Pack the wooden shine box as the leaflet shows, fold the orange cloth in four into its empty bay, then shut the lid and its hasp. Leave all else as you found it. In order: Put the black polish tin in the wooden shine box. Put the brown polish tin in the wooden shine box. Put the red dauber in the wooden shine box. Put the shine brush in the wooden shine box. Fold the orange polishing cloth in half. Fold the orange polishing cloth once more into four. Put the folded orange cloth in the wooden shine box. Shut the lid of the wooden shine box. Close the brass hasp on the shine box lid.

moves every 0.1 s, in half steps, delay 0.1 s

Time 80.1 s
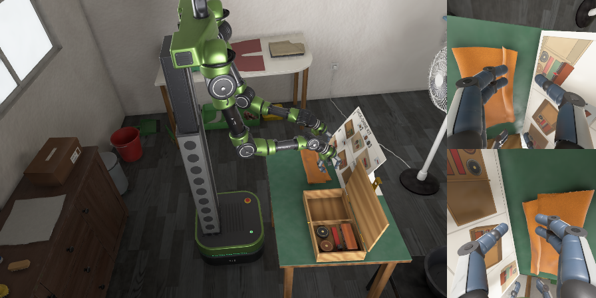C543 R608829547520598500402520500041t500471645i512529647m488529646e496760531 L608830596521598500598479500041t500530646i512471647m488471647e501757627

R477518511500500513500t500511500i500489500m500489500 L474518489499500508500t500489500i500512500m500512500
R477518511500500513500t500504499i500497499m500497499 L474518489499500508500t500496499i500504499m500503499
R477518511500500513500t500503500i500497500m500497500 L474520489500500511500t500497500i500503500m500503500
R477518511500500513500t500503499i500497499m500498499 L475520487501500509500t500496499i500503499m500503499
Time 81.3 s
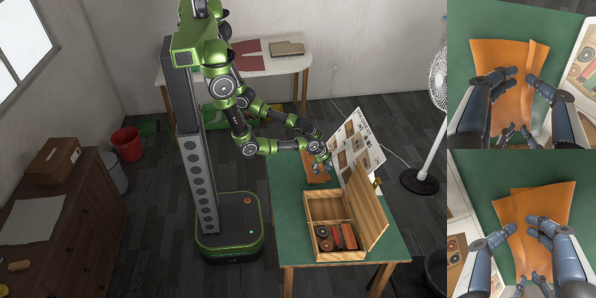C543 R600840551503600500400503501014t500484645i512515647m488515646e500760533 L598840591510600500600490500012t500515645i512486646m488485646e501757625

Rt500496500i500504500m500504500 L497512501501500503500t500505500i500495500m500496500
R494502500t500496500i500504500 L496504501t500504500m500496500
R491500501t500496500m500504500 L494500500501500504500t500504500i500495500m500495500
R489500500499500502500t500495500i500506500m500504500 Lt500504500i500494500m500494500
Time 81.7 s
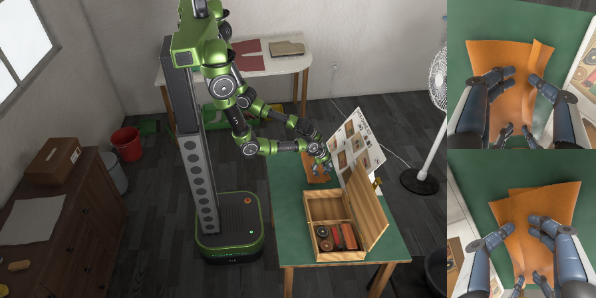C543 R600843551503600500400503501022t500480645i512519647m488519646e500759533 L598843591508600500600492500021t500520645i512482646m488482646e503757625

R489500500i500506500m500504500 Lt500504501i500492501m500493501
Rt500495500i500509500m500506500 L494500500499500502500t500504501i500492501m500492501
R492498499t500496500i500508500 L493500502499500502500t500505500i500491500m500491500
R491498501t500494500i500509500m500508500 L491500501i500491500m500491500
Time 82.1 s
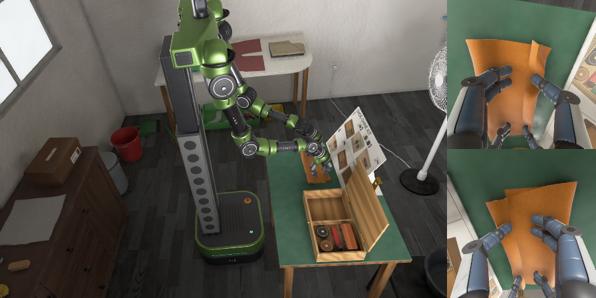C543 R598843551502600500400502501032t500475645i512525646m488523646e500760533 L598843591507600500600493500031t500525646i512476646m488476646e503756625

R489498500t500494500i500508500 L493500502499500502500t500504499i500492500m500492500
R491500501t500494500i500508500m500505500 L494500500499500502500t500504500i500491501m500491501
R492500499t500495500m500504500 L494500500t500506500i500490500m500490500
R492500499i500501500m500504500
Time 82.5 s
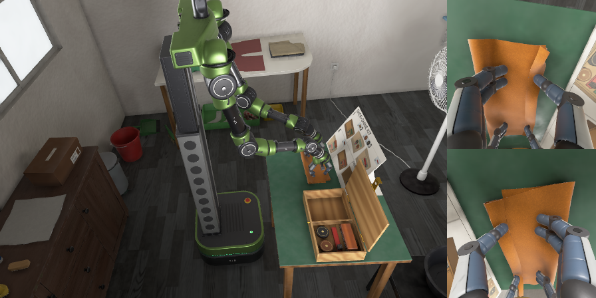C543 R597843551502600500400502501046t500468645i512533646m488530646e498760533 L597843591505600500600495500044t500529645i512469646m488468646e503757625

R491500501t500496500i500502500m500506500 L494500500499500502500t500506500i500490500m500491500
R491500501i500502500m500506500 L494500500
R491498501t500496500i500505500m500508500 L493500502t500505500i500492500m500492500
R491498501t500496500i500506500m500508500 L493500502i500494501m500494501
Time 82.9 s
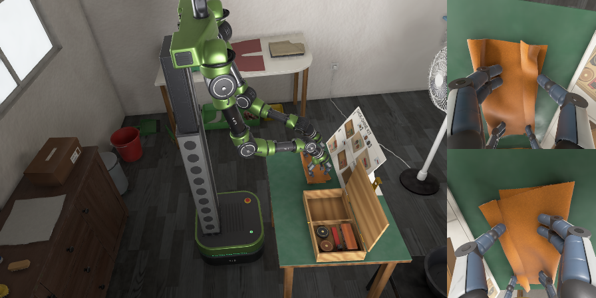C543 R596843552502600500400502501053t500465645i512535646m488534646e497760532 L596843591504600500600496500058t500535645i512460646m488461646e503757625

R492498499t500496500i500507500m500508500 Lt500505500i500493500m500493500
R492500499t500496500i500507500m500508500 L494500500502500501500i500494501m500495501
R492500499499500502500t500495500i500507500m500508500 L494500500t500505500i500493500m500493500
R491500501t500495500i500504500 L494500500t500504500
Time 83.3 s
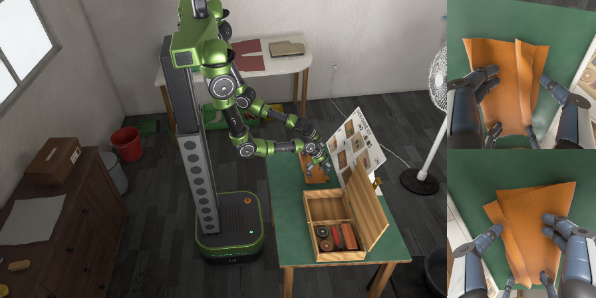C543 R595843551502600500400502501065t500460645i512542646m488542646e496760532 L596843591504600500600496500067t500540645i512456646m488456646e502757625

R489500500t500495500i500504500m500506500 L494500500500500500500t500505500i500493500m500493500
R491498501t500496500i500504500m500506500 L494500500t500504500i500495500
R491498501t500495500i500505500m500506500 Lt500505500i500494500m500493500
R491498501t500496500i500505500m500506500 L493500502i500496500m500495500
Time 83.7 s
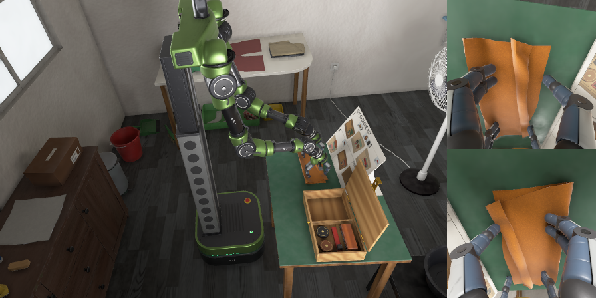C543 R594843551501600500400501501076t500455645i512546646m488549646e496761532 L595843591503600500600497500078t500545645i512450646m488451647e502757625

R491500501i500502500m500501500
Rm500497500 Li500499500m500499500
R496496501i500499500 L496498501500500500500i500501500
R498486499m500496500 L497488501m500501500
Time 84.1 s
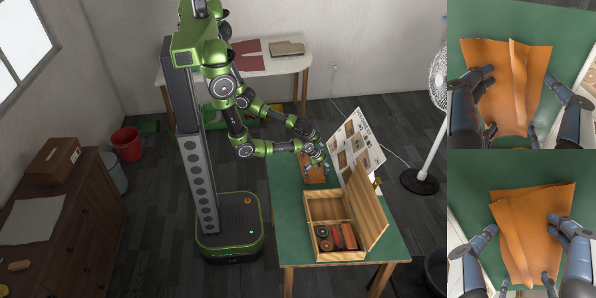C543 R593843551501600500400501501081t500451645i512549646m488550646e495761532 L595843591503600500600497500083t500548645i512448646m488448647e501757625

R498472499i500499501m500497501 L498474499i500502500m500502500
R498454499m500499500 L498454499i500503500m500503500
R497440501 L498438499i500503500m500503500
R497430501 L497428501m500503500
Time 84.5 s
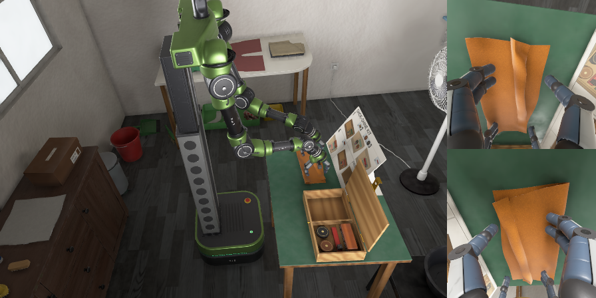C543 R593838551501600500400501501079t500451645i512548647m488547647e493761532 L594839591503600500600497500081t500548645i512450646m488450646e500758626

R497430501 L497428501
R498446499 L497446501i500501500
hold
hold
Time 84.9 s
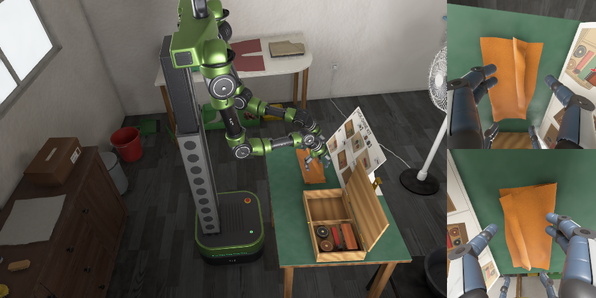C543 R593829551501600500400501501079t500451645i512548647m488548646e491761531 L594829591503600500600497500079t500548645i512452646m488452646e497759627

hold
hold
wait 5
R497502501t500509500i500493499m500491500 L496502501t500491500i500509500m500509500
R496506501501500498500t500512500i500489499m500487500 L491504501t500488500i500512500m500512500
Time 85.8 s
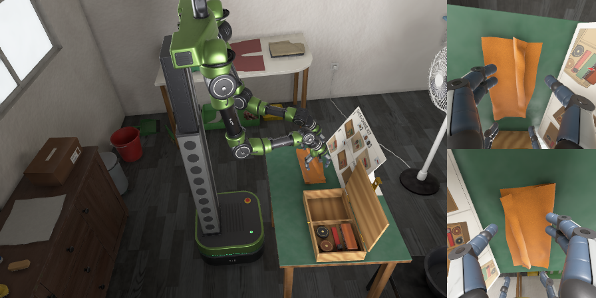C543 R593828551501600500400501501079t500451645i512548647m488548646e491761531 L594828591503600500600497500079t500548645i512452646m488452646e497759627

R496508501t500512500i500489499m500487500 L487508502t500488500i500512500m500512500
R493510502t500512500i500488500m500488500 L485510501499500497500t500488500i500512500m500512500
R493510502501500498500t500512500i500488500m500488500 L483510500t500488500i500512500m500512500
R493512502t500512500i500488500m500488500 L483512500t500488500i500512500m500512500
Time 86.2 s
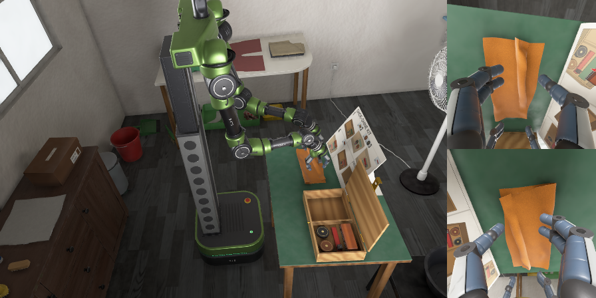C543 R592829551502600500400502501054t500464645i512536646m488535646e491761531 L593829592503600500600497500054t500535645i512464646m488465647e496759628

R494512500501500496500t500512500i500488500m500488500 L485512501501500498500t500488500i500512500m500512500
R492512499t500512500i500489500m500488500 L485512501t500488500i500512500m500512500
R492512499t500505500i500489500m500490500 L485510499t500495500i500510500m500510500
R494510500499500497500t500505500i500496500m500495500 L485510499t500495500i500505500m500505500
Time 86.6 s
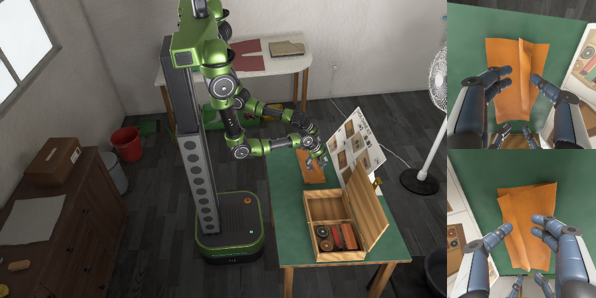C543 R592831552503600501400503501026t500479646i512522646m488521646e489762531 L591831592504600500600496500025t500521646i512478647m488479647e494760628

R494510500499500497500t500503500i500495500m500497500 L485510499499500497500t500498500i500501500m500501500
R494510500t500504499i500499500 L485512501t500494498i500502499m500503499
R493510502t500507498i500496499m500495499 L485512501t500499500i500502500m500502500
R493510502501500498500t500502500i500499500m500499500 L485512501t500496499i500504499m500504499
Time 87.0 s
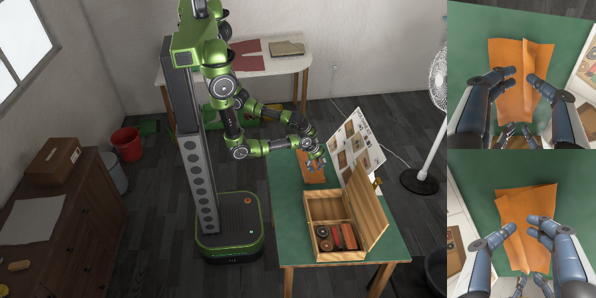C543 R591833551504600500400504501016t500483646i512517646m488515646e488762530 L589833591505600500600495500016t500517646i512483647m488483647e492760629

R493510502t500505499i500496499m500496499 L485510501t500493497i500506498m500506498
R494512500499500496500t500497501i500500501m500502501 L485510501501500498500t500501500i500500501m500500501
R494512500 L485510501t500503501i500499501m500498501
R494512500 L485512501
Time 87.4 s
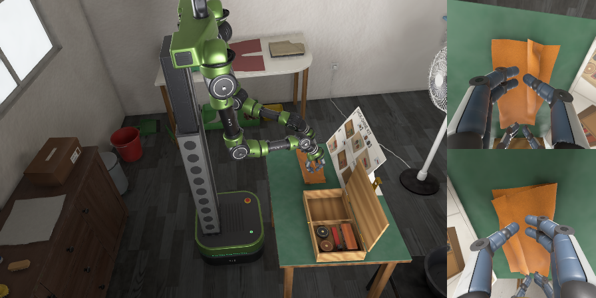C543 R590835551505600500400505501008t500488645i512514646m488512646e488762530 L587835592506600500600494500005t500511643i512488645m488488645e490760629

R494510500m500501500 L485512501
R493512502501500498500 L485512501
R494518500 L489518500
R496526501 L494526500
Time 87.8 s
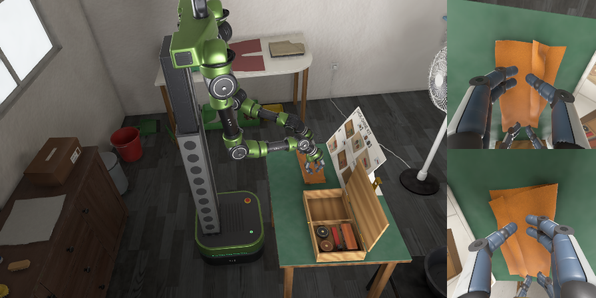C543 R589837551506600500400506501013t500484645i512515647m488515647e487762530 L584837592506600500600494500012t500515645i512486647m488485647e489761630

R497532501 L496534499
R499534502t500497500i500502500m500503500 L498534499t500503500i500497500m500498500
R500526500 L500526500
R500514500499500502500t500496500i500504500m500504500 L504514501t500504500i500496500m500496500
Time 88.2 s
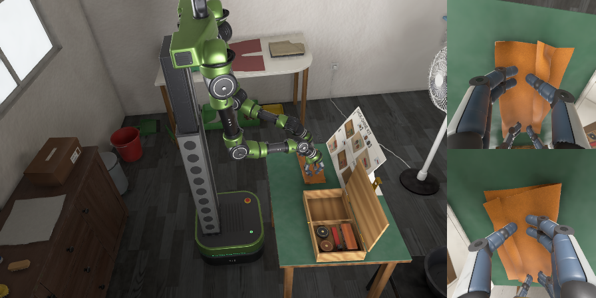C543 R589842552506600500400506501014t500484645i512515647m488515647e488762530 L584841591506600500600494500013t500516645i512486647m488485647e490760630

Rt500497500i500504500m500504500 L506504500499500502500t500503500i500496500m500496500
Rt500496500i500506500m500506500 L506502500t500504500i500495500m500495500
R500504500501500503500t500496500i500508501m500508501 L506502500t500504500i500493500m500493500
Rt500496500i500509501m500509501 L508502501499500502500t500504500i500492500m500493500
